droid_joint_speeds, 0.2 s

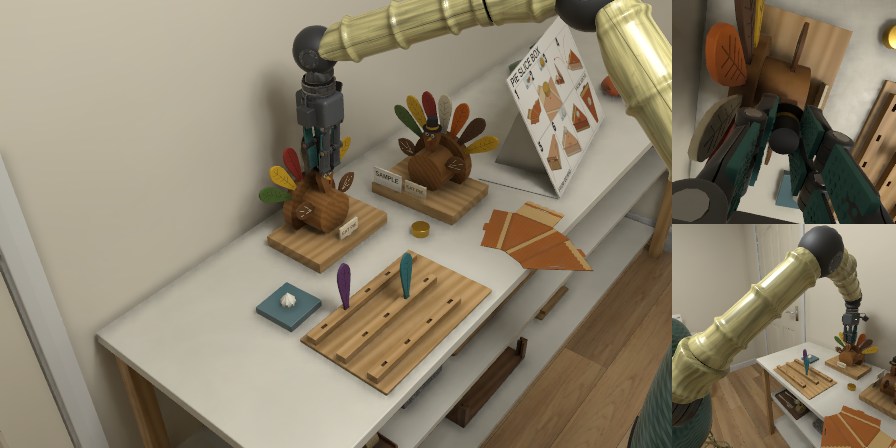R joints 135 24 20 74 -33 -69 114, 886 -342 193, 0 0 -100, -98 21 0, 22. Torso joints 464. Base. Camera 201 707 966, 43 -68 -60, -86 -51 -4

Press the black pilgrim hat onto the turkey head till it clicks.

[0.04, 0.00, -0.01, 0.02, 0.00, 0.02, 0.01, 0.70, 0.000, 0.000, 0.000, 0.00]
